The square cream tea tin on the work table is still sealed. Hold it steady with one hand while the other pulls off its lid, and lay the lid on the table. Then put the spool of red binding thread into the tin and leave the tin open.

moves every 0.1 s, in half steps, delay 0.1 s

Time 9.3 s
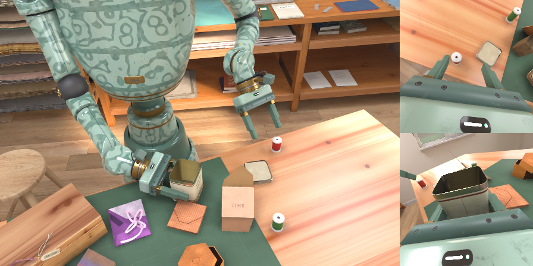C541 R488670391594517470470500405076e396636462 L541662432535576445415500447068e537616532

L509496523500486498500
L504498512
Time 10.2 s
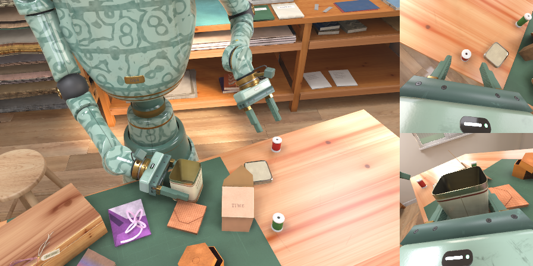C541 R488670391594517470470500405076e396636462 L544663435540575448420501440063e532616535

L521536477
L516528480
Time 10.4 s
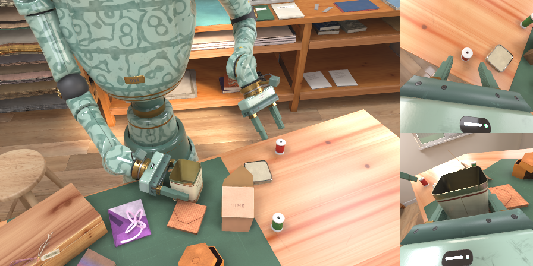C541 R488670391594517470470500405076e396636462 L547667432540576448420500439060e534618532

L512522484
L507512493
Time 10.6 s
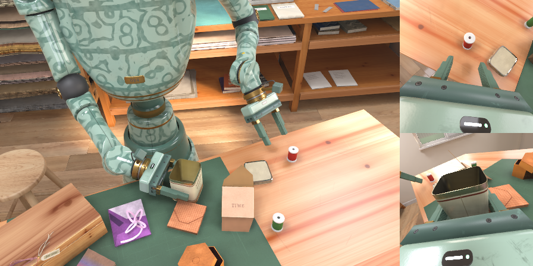C541 R488670391594517470470500405076e396636462 L549671430540576448420500439060e535619530

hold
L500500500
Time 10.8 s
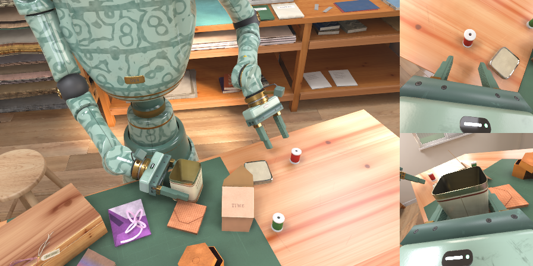C541 R488670391594517470470500405076e396636462 L550672429540576448420500439060e536619528

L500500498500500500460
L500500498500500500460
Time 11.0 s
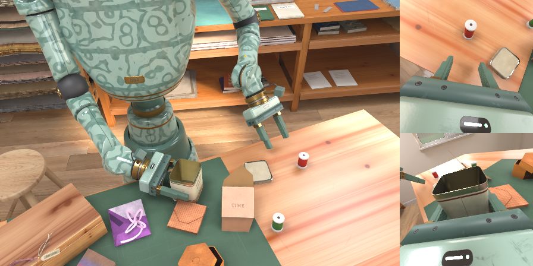C541 R488670391594517470470500405076e396636462 L550672429540576448420500439060e536619529

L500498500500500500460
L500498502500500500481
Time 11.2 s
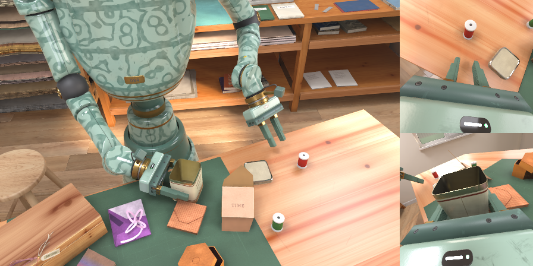C541 R488670391594517470470500405076e396636462 L550672429540576448420500439019e536620528

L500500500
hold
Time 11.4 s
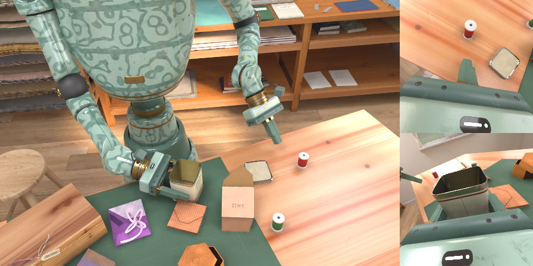C541 R488670391594517470470500405076e396636462 L550672429540576448420500439000e536619528

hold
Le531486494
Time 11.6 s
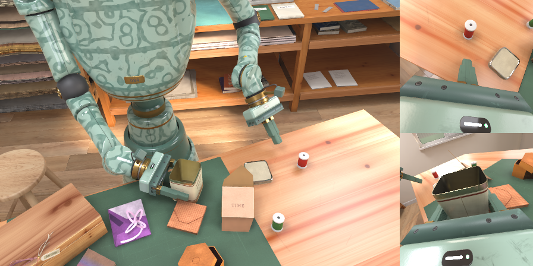C541 R488670391594517470470500405076e396636462 L550672429540576448420500439000e536620528

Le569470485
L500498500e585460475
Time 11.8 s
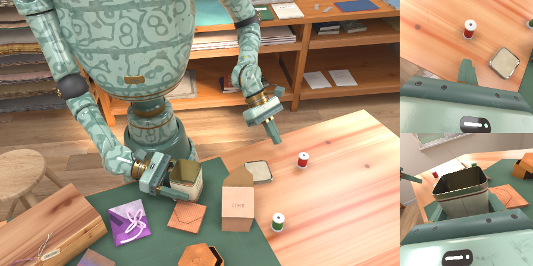C541 R488670391594517470470500405076e396636462 L549672429540576448420500439000e538618528

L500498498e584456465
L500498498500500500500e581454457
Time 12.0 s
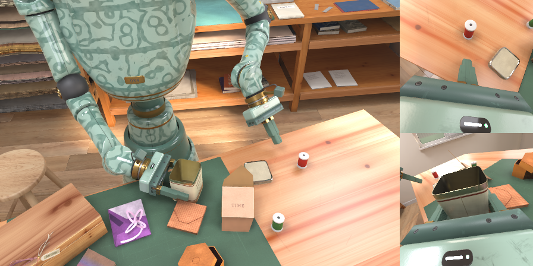C541 R488670391594517470470500405076e396636462 L550672429540576448420500439000e547614525

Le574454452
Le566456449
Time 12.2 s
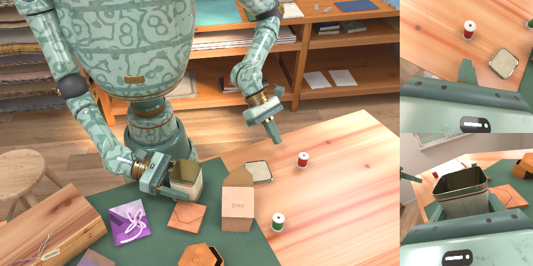C541 R488670391594517470470500405076e396635462 L549672429540576448420500439000e556610521

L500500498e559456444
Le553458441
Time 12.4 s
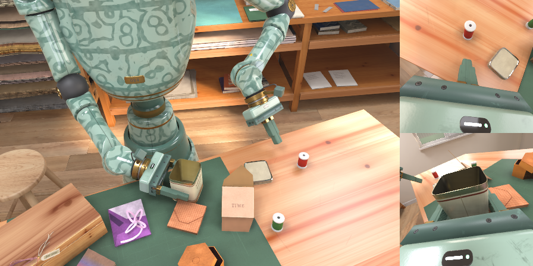C541 R488670391594517470470500405076e396636462 L549672429540576448420500439000e563605515

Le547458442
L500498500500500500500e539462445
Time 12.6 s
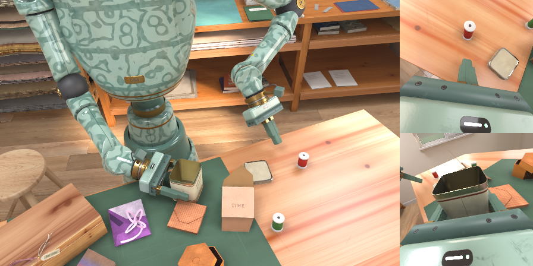C541 R488670391594517470470500405076e396635462 L549672429540576448420500439000e568600509

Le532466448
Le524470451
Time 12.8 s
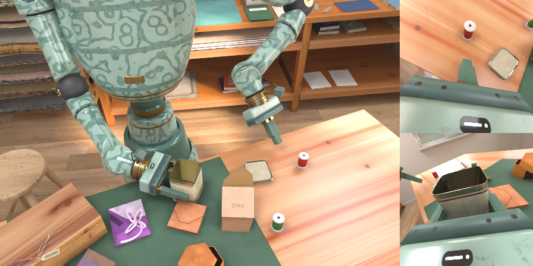C541 R488670391594517470470500405076e396636462 L549672429540576448420500439000e572596503

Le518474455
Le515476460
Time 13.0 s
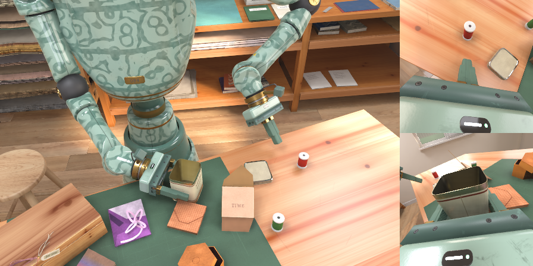C541 R488670391594517470470500405076e396636462 L549672429540575448421500439000e575593497

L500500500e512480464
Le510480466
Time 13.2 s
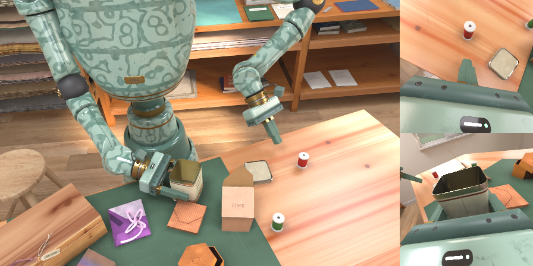C541 R488670391594517470470500405076e396636462 L549672429540576448421500439000e577591493

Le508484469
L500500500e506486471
